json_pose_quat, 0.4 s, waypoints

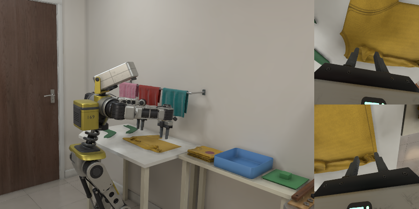R 496 -54 97, -9 -1 -100, 16 -99 0, 44. L 469 237 99, -9 -1 -100, 7 -100 0, 44. Base. Camera -672 -1644 649, 56 81 -16, 83 -56 4
{"right": {"position": [0.496, -0.054, 0.097], "rotation": [0.003, 0.996, 0.082, -0.045], "gripper": 0.044}, "left": {"position": [0.469, 0.237, 0.099], "rotation": [0.003, 0.998, 0.036, -0.044], "gripper": 0.044}, "base": [0.000, 0.000, 0.000]}

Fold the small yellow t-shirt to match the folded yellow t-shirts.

{"right": {"position": [0.476, -0.061, 0.085], "rotation": [0.004, 0.970, 0.240, -0.029], "gripper": 0.041}}
